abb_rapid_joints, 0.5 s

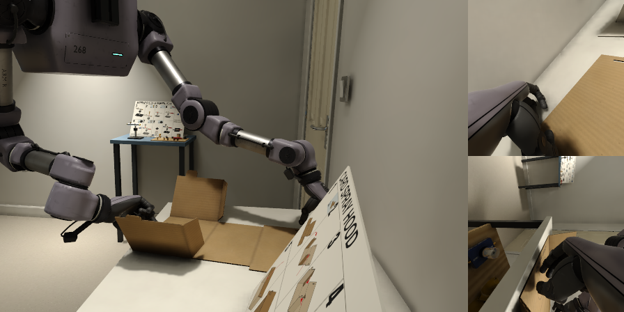R joints -28 -7 115 58 -75 -145, 290 -52 21, 68 39 -62, -42 90 11, 15, tips 15 32 124, 22 62 125, 5 61 125, -11 40 66, -27 38 60. L joints 37 -5 43 2 -50 0, 650 193 10, -13 -10 -99, -99 6 12, 24, tips 15 -19 108, 23 -74 110, 5 -44 74, -11 -40 66, -27 -37 59. Torso joints 696. Base. Camera 825 -656 385, -45 87 -20, 89 46 3
T_ROB_R: MoveAbsJ [-27.8,-7.1,115.2,58.3,-74.6,-145.3], vmax, fine, tool0;
T_ROB_R: g_MoveTo 14.6;
T_ROB_R: Set_thumb [15.3,31.9,124.0];
T_ROB_R: Set_index [21.7,61.5,125.2];
T_ROB_R: Set_middle [5.0,61.3,125.2];
T_ROB_R: Set_ring [-11.3,40.0,66.4];
T_ROB_R: Set_little [-27.1,37.8,60.0];
T_ROB_L: MoveAbsJ [37.2,-5.0,42.7,2.1,-50.0,0.1], vmax, fine, tool0;
T_ROB_L: g_MoveTo 24.2;
T_ROB_L: Set_thumb [15.2,-19.4,108.0];
T_ROB_L: Set_index [23.3,-73.7,109.7];
T_ROB_L: Set_middle [5.0,-43.6,74.0];
T_ROB_L: Set_ring [-11.3,-40.2,66.4];
T_ROB_L: Set_little [-27.0,-37.3,59.4];
Set_torso [696.4];
Set_base [0.0,0.0,0.0];

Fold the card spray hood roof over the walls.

T_ROB_R: MoveAbsJ [-27.5,-6.9,113.2,58.8,-73.0,-146.8], vmax, fine, tool0;
T_ROB_R: g_MoveTo 14.2;
T_ROB_R: Set_thumb [15.4,31.8,124.0];
T_ROB_R: Set_index [21.8,61.7,125.2];
T_ROB_R: Set_middle [5.0,61.5,125.2];
T_ROB_R: Set_ring [-11.3,40.2,66.8];
T_ROB_R: Set_little [-27.1,37.8,60.2];
T_ROB_L: MoveAbsJ [35.5,-5.3,42.9,1.8,-48.5,0.2], vmax, fine, tool0;
T_ROB_L: Set_thumb [14.8,-19.1,108.5];
T_ROB_L: Set_index [23.3,-74.1,109.4];
T_ROB_L: Set_middle [5.0,-43.7,74.0];
T_ROB_L: Set_ring [-11.3,-40.1,66.9];
T_ROB_L: Set_little [-27.2,-37.3,59.5];
